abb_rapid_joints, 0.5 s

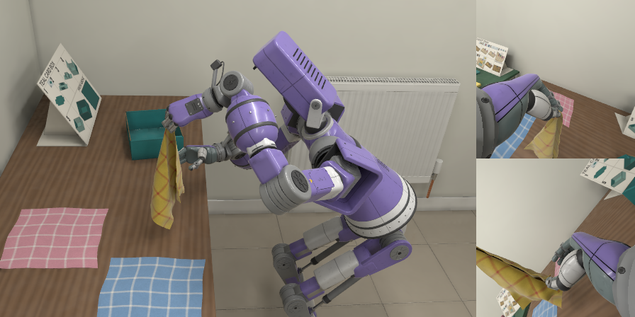R joints 55 28 -33 135 1 -47 122, 528 2 172, 42 91 0, 91 -42 0, 36, tips 15 21 124, 21 72 126, 4 73 126, -12 73 122. L joints 152 47 -70 107 75 -87 110, 568 119 397, 40 -59 -70, -82 -57 0, 0, tips 13 -43 124, 22 -47 125, 4 -47 124, -13 -47 122. Torso joints 270. Base. Camera 535 1331 1051, -11 -84 -54, -99 9 6
T_ROB_R: MoveAbsJ [54.6,27.5,-32.6,135.1,1.0,-47.0,122.1], vmax, fine, tool0;
T_ROB_R: g_MoveTo 36.4;
T_ROB_R: Set_thumb [15.2,21.0,124.2];
T_ROB_R: Set_index [20.8,72.2,125.5];
T_ROB_R: Set_middle [4.2,72.5,125.7];
T_ROB_R: Set_ring [-12.3,73.2,121.6];
T_ROB_L: MoveAbsJ [151.9,47.4,-70.1,106.8,74.8,-87.2,109.9], vmax, fine, tool0;
T_ROB_L: g_MoveTo 0.0;
T_ROB_L: Set_thumb [12.8,-42.9,124.4];
T_ROB_L: Set_index [21.9,-47.3,124.7];
T_ROB_L: Set_middle [3.8,-47.5,124.4];
T_ROB_L: Set_ring [-12.7,-46.6,121.7];
Set_torso [270.2];
Set_base [0.0,0.0,0.0];

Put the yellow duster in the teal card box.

T_ROB_R: MoveAbsJ [55.8,24.1,-34.3,132.9,-0.8,-47.6,121.2], vmax, fine, tool0;
T_ROB_R: g_MoveTo 28.9;
T_ROB_R: Set_thumb [15.2,26.0,123.7];
T_ROB_R: Set_index [20.8,67.7,125.0];
T_ROB_R: Set_middle [4.2,69.1,125.2];
T_ROB_R: Set_ring [-12.3,69.2,121.6];
T_ROB_L: Set_thumb [18.8,-75.1,107.5];
T_ROB_L: Set_index [18.3,-29.3,116.0];
T_ROB_L: Set_middle [5.1,-38.7,120.5];
T_ROB_L: Set_ring [-12.6,-47.4,121.7];
Set_base [0.1,-0.2,0.0];
